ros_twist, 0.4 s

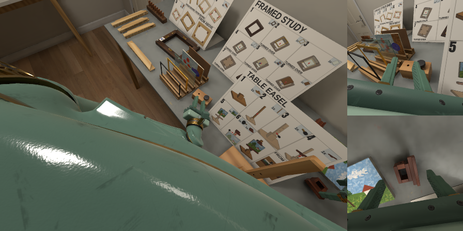R 348 -531 881, 1 0 -100, -82 58 -1, 87. L 421 83 921, 95 26 -18, 14 -86 -49, 31. Base. Head 30 66. Camera 81 30 1482, 35 20 -92, 50 -87 0

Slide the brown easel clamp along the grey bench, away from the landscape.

right_twist: {linear: {x: 0.009, y: 0.017, z: 0.000}, angular: {x: 0.00, y: 0.02, z: 0.03}}
right_gripper: {position: 0.087}
left_twist: {linear: {x: 0.000, y: 0.000, z: 0.000}, angular: {x: 0.00, y: 0.00, z: 0.00}}
left_gripper: {position: 0.031}
cmd_vel: {linear: {x: 0.000, y: 0.000}, angular: {z: 0.000}}
head: {pan: 0.00, tilt: 0.00}
